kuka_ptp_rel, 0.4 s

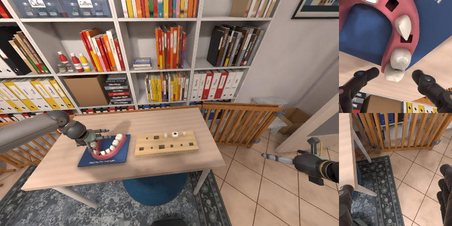R joints 22 134 -75 139 8 -16 -166, 356 -528 962, 67 -14 -73, -15 -99 5, 126, tips 0 -75 145, 23 74 147, 0 74 147, -23 74 147. L joints 81 64 -95 97 -63 -28 58, 592 442 839, 38 20 -90, -49 87 -1, 50, tips 0 35 145, 23 -100 132, 0 -33 147, -23 -99 132. Torso joints 702. Base. Camera 137 -6 1442, 75 -5 -66, -7 -100 0

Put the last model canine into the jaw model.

R: PTP_REL {A1 0.00, A2 0.11, A3 0.09, A4 0.08, A5 -0.06, A6 -0.01, A7 0.08}
L: PTP_REL {A1 3.14, A2 -2.67, A3 -1.17, A4 4.53, A5 0.16, A6 2.29, A7 -6.53}
L: GRIP(51.3)
L: SET_index({index_x 0.0, index_y -0.8, index_z -1.0})
L: SET_middle({middle_x 0.0, middle_y -1.0, middle_z 0.0})
L: SET_ring({ring_x 0.0, ring_y -1.4, ring_z -0.2})
